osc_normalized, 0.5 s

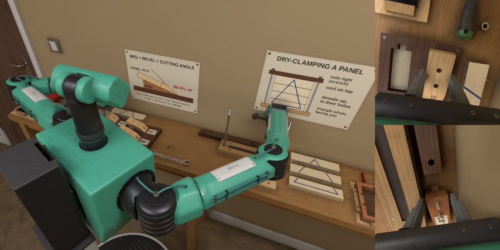R 804 -242 50, 6 4 -100, 91 40 7, 51. L 374 536 64, -7 18 -98, 93 36 0, 43. Base. Camera -155 -550 885, 59 52 -62, 68 -74 2

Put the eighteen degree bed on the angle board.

[-0.029, -0.014, -0.025, -0.043, 0.092, 0.000, 0.15, -0.010, 0.019, -0.089, 0.000, 0.000, 0.000, 0.40, 0.000, 0.000, 0.000]
